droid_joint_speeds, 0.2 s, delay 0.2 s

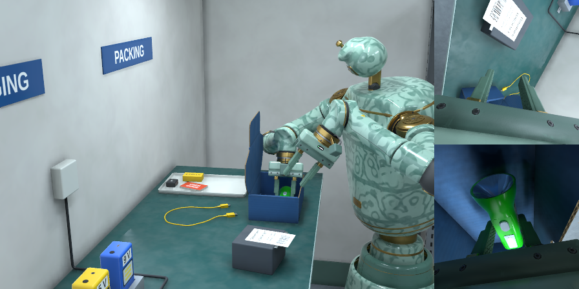R joints 70 25 -68 125 95 -112 58, 415 -6 35, 15 33 -93, -92 40 0, 40. L joints 87 73 -50 138 110 -104 -10, 475 270 208, 56 -14 -82, 79 -21 58, 45. Torso joints 213. Base. Camera 928 1571 670, -17 -95 -26, -98 19 -2

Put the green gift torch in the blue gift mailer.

[-0.01, 0.01, 0.00, 0.00, -0.01, 0.01, -0.01, 0.70, 0.00, 0.00, 0.00, 0.00, 0.00, 0.00, 0.00, 0.59, 0.000, 0.000, 0.000, 0.00]
